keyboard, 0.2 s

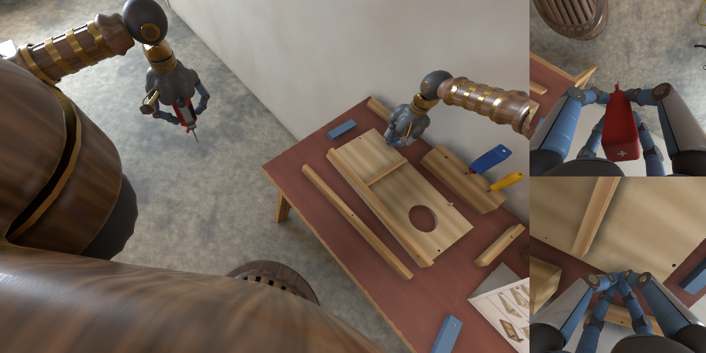R 503 826 567, 0 100 0, -29 0 96, 4, tips 0 -11 180, 13 0 180, 0 12 180, -12 0 180. L -233 593 495, 1 100 0, -90 1 -43, 48, tips 0 32 178, 28 -5 176, -7 -35 178, -39 4 179. Base. Camera 877, 0 90 44, 100 0 0

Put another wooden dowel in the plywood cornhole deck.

R> f4 s1 x4 thumb 0 0 -2 index -2 0 -2 middle 0 -2 -2 ring 2 0 -3 L> x15
